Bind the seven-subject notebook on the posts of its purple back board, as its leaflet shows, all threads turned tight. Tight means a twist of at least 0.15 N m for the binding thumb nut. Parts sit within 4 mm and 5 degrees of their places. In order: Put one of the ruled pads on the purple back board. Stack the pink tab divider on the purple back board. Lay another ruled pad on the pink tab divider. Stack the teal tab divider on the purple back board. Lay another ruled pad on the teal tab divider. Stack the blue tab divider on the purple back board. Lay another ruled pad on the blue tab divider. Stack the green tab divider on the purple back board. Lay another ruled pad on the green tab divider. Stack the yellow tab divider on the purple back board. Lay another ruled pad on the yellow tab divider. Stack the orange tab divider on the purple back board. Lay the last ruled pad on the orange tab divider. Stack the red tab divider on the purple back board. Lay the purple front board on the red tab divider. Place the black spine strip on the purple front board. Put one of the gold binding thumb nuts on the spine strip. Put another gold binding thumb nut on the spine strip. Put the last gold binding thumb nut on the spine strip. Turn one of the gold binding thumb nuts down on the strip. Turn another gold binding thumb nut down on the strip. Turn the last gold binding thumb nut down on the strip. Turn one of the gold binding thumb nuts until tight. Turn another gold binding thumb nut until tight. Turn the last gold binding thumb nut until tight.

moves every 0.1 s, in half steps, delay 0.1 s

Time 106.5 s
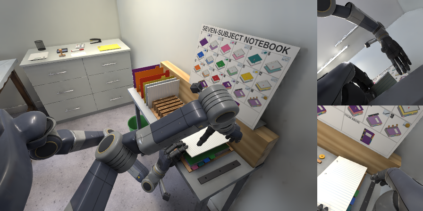C536 R546608340482597514590510543096t515488623i521606624m504606625r487607622l472604602e469598318 L526638353584465541530594519000t516457623i521444626m504446624r487448621l473449608e433662386

L498502500493500511500t495481492i499517493m500505498
L498504498486502515500t495485493i500515493m500504498
L498504500481502518500t496487494i502514494r500501500l500499500e487506505
L496502499477504519500t495488495i499512495m500503498
L498502502473504519500t496488496i499510496m500502499
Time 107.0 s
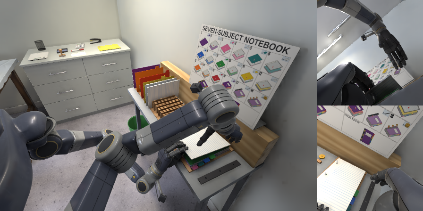C536 R546608339482597514590510543096t515488623i521606624m504606625r487607622l472604602e469598318 L526640353588482543517598507000t514460624i521446625m504446625r488446622l473446609e430663387

L500500502474504517500t497489496
L500500502474504517500i499507497
L499502504474504517500i500505498m500501500
L499502504474504515500t498489496r500503499l499501500
L500500502479502512500i500505498
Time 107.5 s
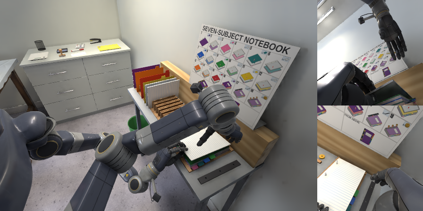C536 R546608339482597514590510543096t515488623i521606624m504606625r487607622l472604602e469598318 L526642353591510541499598479000t513462624i521447624m504445625r488445623l474446609e426668385

L500500502486502509500t499489496
L500500502491502504500
Li499504498
hold
Lt500488496
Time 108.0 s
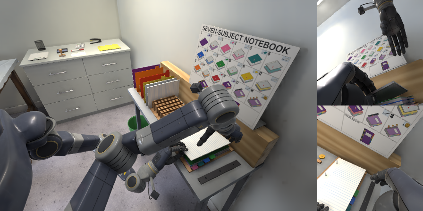C536 R546608339482597514590510543096t515488623i521606624m504606625r487607622l472604602e469598318 L526642353591517539495596472000t513462624i521448624m504445625r487445623l473446609e426668384

L496500499500500500500t500491497i500503499r500502499
L483500494t500497499i500501500m500501500r500501500
L467498490t500501500i500499500m500499500r500499500l500499500
L450490503495500497500t500502500i500498500m500498500r500498500l500497500e471508510
L439486523489498493500t500503500i500497500m500497500r500497500l500496500e457508517
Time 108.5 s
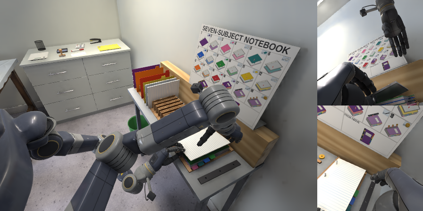C536 R546609340482597514590510543096t515488623i521606624m504606625r487607622l472604602e469598318 L520641353591517539495595470003t514463624i521446624m504444625r487444623l473445609e422670385

L440486548484496488500i500498500m500497500r500495500l500495500e442510520
L441486571477494484500t501502500i500498501r500497499l500495500e433508522
L445486590470494481500t501500500i500498501
L448486601466494478500i500498501
L449488605464494477500
